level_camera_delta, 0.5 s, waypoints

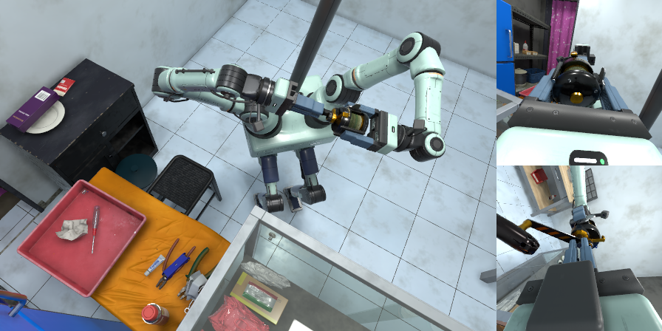R 199 640 507, 96 21 -19, 17 -96 -23, 10. L 277 647 480, -96 -21 19, 20 -4 98, 76. Camera 1158, 4 88 47, 100 -4 0

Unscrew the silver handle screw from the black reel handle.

R501500499504501500510 L501499500500500501461
